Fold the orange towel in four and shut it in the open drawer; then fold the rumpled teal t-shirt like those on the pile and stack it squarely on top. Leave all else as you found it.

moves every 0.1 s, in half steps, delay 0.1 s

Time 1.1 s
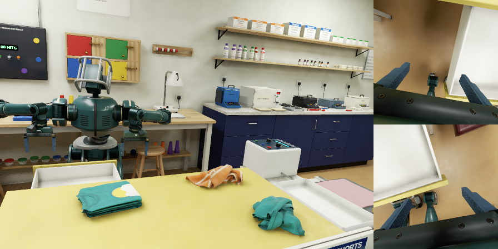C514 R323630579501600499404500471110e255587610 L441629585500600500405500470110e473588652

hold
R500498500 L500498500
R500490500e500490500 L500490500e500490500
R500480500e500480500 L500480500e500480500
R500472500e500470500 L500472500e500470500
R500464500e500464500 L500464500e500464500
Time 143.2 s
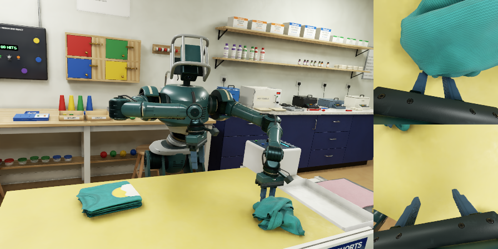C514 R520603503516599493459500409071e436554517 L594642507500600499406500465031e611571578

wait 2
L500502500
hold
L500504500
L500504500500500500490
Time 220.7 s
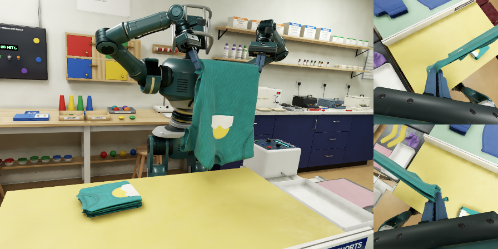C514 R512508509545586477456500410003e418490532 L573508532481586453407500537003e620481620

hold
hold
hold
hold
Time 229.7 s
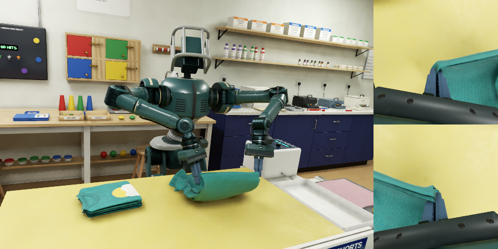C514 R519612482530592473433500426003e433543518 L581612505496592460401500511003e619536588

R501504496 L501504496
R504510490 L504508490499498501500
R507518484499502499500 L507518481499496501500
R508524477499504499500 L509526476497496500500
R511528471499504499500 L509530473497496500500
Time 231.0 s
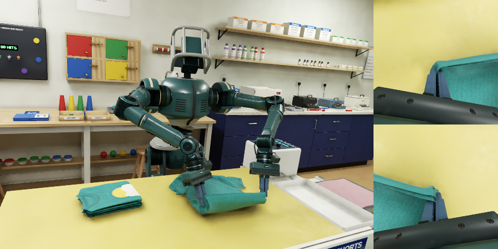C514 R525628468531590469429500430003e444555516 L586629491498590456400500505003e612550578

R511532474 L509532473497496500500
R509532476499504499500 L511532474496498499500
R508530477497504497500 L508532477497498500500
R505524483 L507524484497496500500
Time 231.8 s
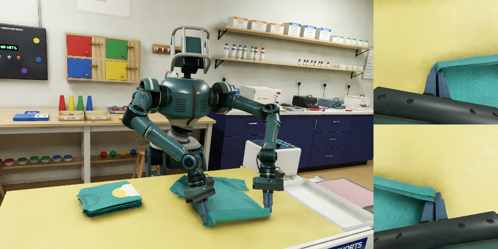C514 R528638460532588466427500432003e451562516 L588639483499588453400500502003e607557574

hold
L501500499
R499500499
R500502497
hold
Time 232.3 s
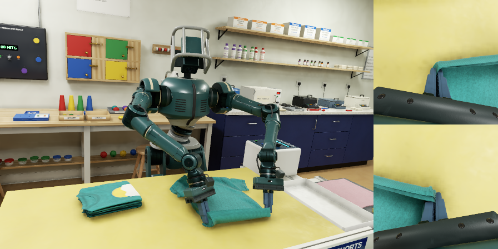C514 R528638460532588466427500432003e451562516 L589638483499588453400500502003e607557574

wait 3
R499498499
R498498496500502500524 L504500498500502500524
R494496494 L508496500501502501500
R491488495503500500526 L511490503504500501521
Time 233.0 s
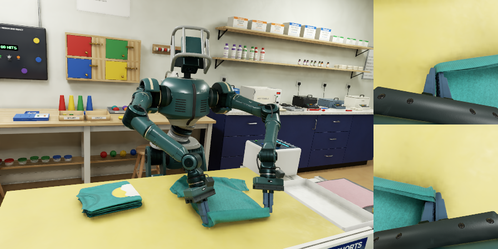C514 R528638459531588466426500432008e451562516 L589638483499588453400500503014e608557574

R482466496507500504500 L516468510508500500500
R470446499509500508512 L522446518511500500506
R469440506509498508500 L519440524513502498500e517456514
R472444512509498508504 L513444529513502498504
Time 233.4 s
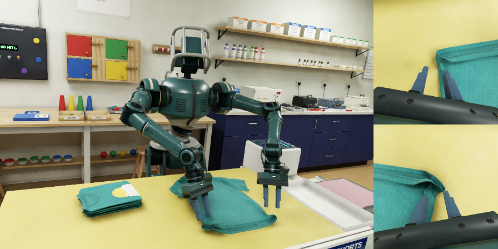C514 R523630459528591470426500432034e447556516 L593630486498591459400499503033e611551576

R472448518509498508500 L508446532511502500500
R471448525509498508503 L506446537511502500504
R472448532509498508500 L501446542511502500500
R471448536509498508504e469460506 L500448547511504500504
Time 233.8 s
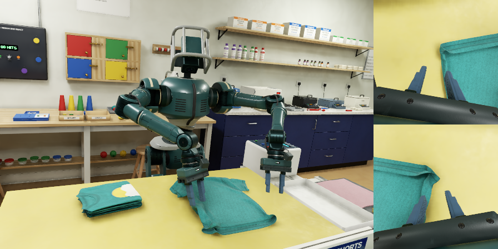C514 R517618463523594476427500431041e441548516 L595618493499594467400500504041e615543581

R471450539507496507500e468458508 L497450550511504500500
R471454542507496507504e472468506 L494452550511502500504
R474458544509498508500 L491456550510502498500
R477462544509498508506 L488462550511502500506
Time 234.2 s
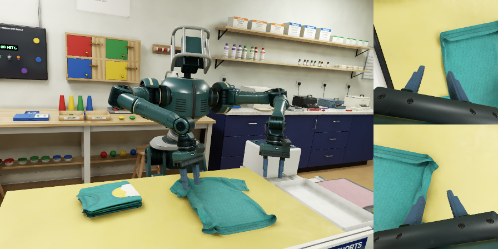C514 R510607472518597482429500430049e434541518 L594607504498597474400500506049e619536588

R480464544507496507500 L487464548511502500500
R481466546506496506505 L484464546508504500505
R481466546506498506500 L483466547507504498500e508472524
R483466547506498506506 L483468547507502498505
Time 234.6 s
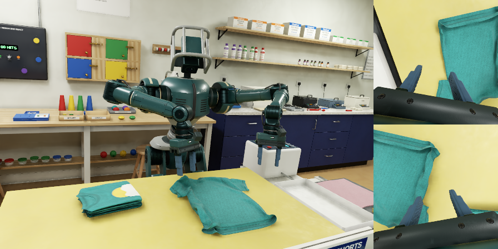C514 R506600481515598486431500428060e430538519 L591600513498598480400500508060e621532592

R481468549504498504500 L483468547506502500500
R481470549504498504505 L481468549506502500506
R481470551504498504500 L480470553507502498500
R481470554506498506506e482478513 L480470553507502498506
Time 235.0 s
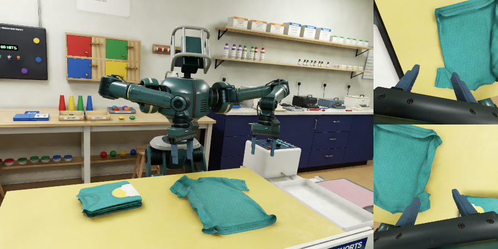C514 R502592493511599490432500427071e424533522 L586592525499599485401500510071e623526599

R481470554506496506500 L480472553506504500500
R481472557506496506505 L479474554507504501505e506482525
R480474558504498504500 L477474556508502500500
R480476558504498504506 L474476559507502498505
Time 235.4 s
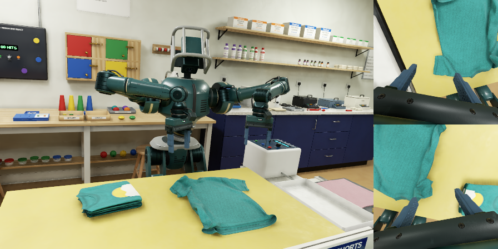C514 R498586505508600494433500425082e419529525 L582586537499599490401500512082e625523605

R482478560504498504500 L474478559506502500500
R480478561503498506505 L476480560506502500506
R480480564504496507500 L473480560507502498500e500486520
R482482565506496506505 L470482563507502498505e499484521
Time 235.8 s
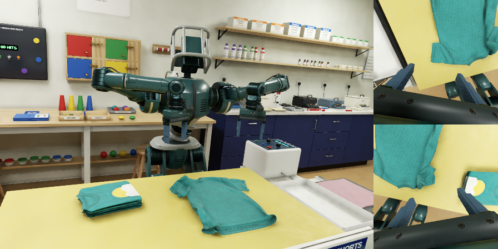C514 R493581518504600496435499424093e416527528 L576581550499600494401500514093e626520610

R483486564504498504500 L472486561507502498500e500486520
R483488561504498504500 L473488557506502500500e500490517
R488490547 L480492541504502501500e500492511
R494496530503500503500 L485496527504502501500
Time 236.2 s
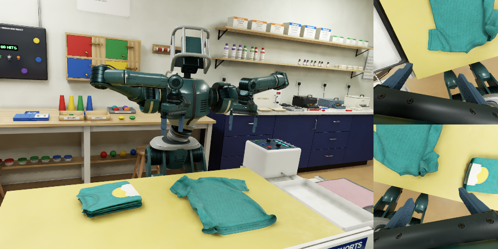C514 R490578532501600499436500423098e413525530 L570578563500600498401500515098e626518614

R496500513 L493498513
R500500503501500501503 L499500504501500499503
hold
R500500500
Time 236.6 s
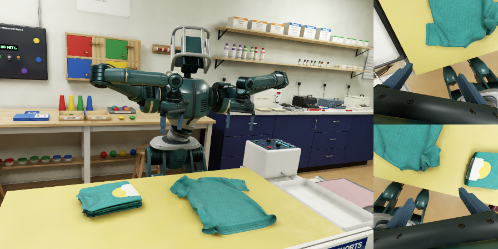C514 R489578535500600500436500423101e414524530 L569578565500600500401500516101e626518614

hold
hold
R504510496500500500494 L503510494501500501493
R507522490500502500479 L508520488501498501478
R512540481500504500500e513510490 L515538481500494500500
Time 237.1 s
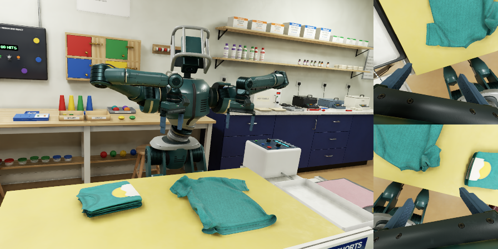C514 R489579534500600500436500423092e414525529 L569579564500600500401500516096e626519613

R516554477501504499476e515514487 L518552476499492501472
R519562474500506500500 L519562474499492501500
R518566476500506500476 L521564473500492500473
R516566477500506500500 L519566474500492500500
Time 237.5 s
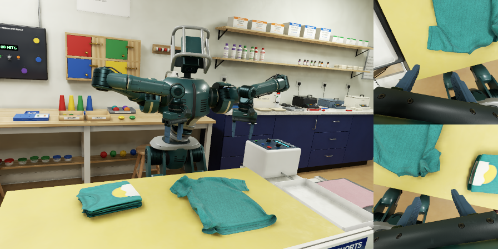C514 R493591529500600500433500426059e419530525 L573591559499600500401499510060e627524610

R515566478499506499476 L516568477500492500475e501524482
R514566480499506499500 L514568480499492499500e500522480
R514566483500506500476 L511566483499492499476e501522482
R511566486500508500500 L510566484499492501500e500526480
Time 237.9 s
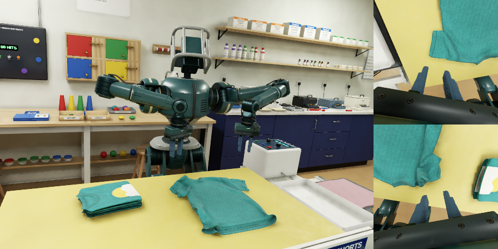C514 R496606524500600500430500429026e423536522 L577606555500600500400500504026e627530605

R508566488500508500487 L507570487499492501487
R505564489499510499500 L504570490500490500500
R505566489499512499492 L503570491500490500493
R505566491500512500500e520528491 L503570491500490500500
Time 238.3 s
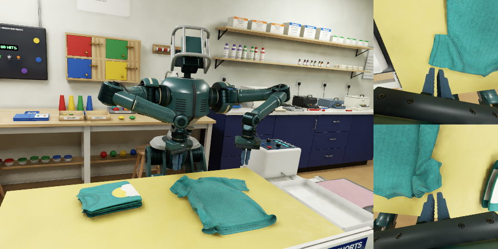C514 R498621522500600500425500434004e427543519 L578621552499600500400499497003e627537600

R504566493500512500500e515526493 L503572494500490500500
R503564497500510500500e514532494 L500568497499492501500
R501560499500508500500e511530494 L499562499
R501546499 L499544499500498500500
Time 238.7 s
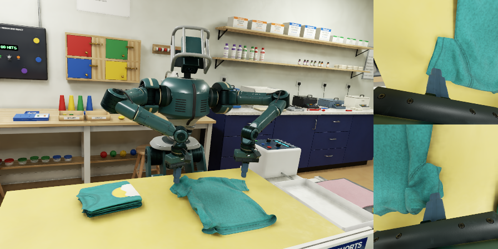C514 R499635520500600500420500440000e431550518 L578636551499600500400499491000e625544596

R500530500 L500530500
R499514501 L501514501
hold
R500500500
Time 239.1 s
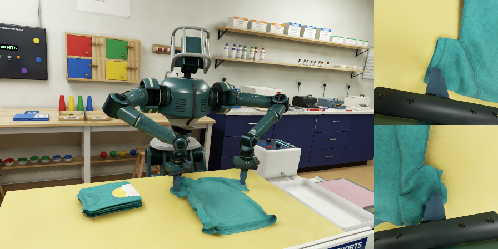C514 R499641520500600500419500441000e432552518 L578642551499600500400499490000e625547595

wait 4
R500502500 L500502500
R500504500 L500504500
R500506500 L500506500
R500506500 L500506500
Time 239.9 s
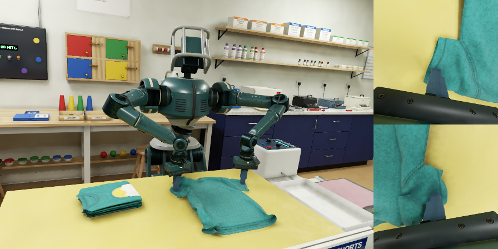C514 R499641520500600500419500441000e432552518 L578642551499600500400499490000e625547594

L500506500
R500506500
hold
R497504500
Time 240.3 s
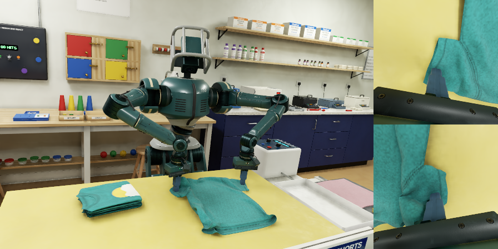C514 R499642520500600500419500441000e432552518 L578643551499600500400499490000e625547594

R490504502 L497506503
R482504502 L496506507
R476504502 L496504510
R475506501 L497504511500500500500
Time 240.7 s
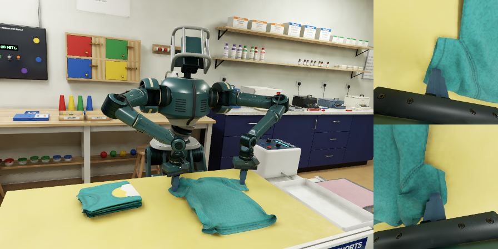C514 R496642521501600500419500441000e429552518 L578643552499600500400499490000e625547595

R475504501 L497506511
R475504503 L497506511
R475506503 L497504511
R475506503 L497504511
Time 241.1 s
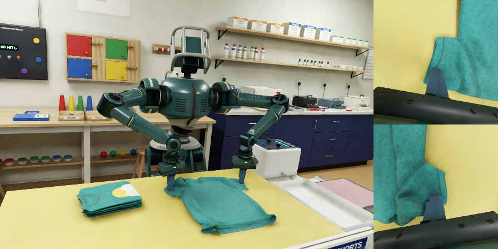C514 R491642521501600500419500441000e424552520 L577643554499600500400499490000e625547595

R473504502 L497506509
R473506502 L496506510
R475506501 L496506513
R475504503 L497504511
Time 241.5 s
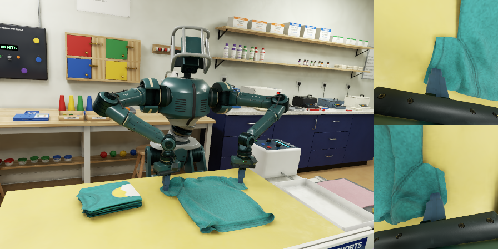C514 R486642521501600500419501441000e419552522 L576643555499600499400499490000e626547596

R473504502 L497506511
R473506502 L496506510
R476504502 L497504511
R476504502 L497506511
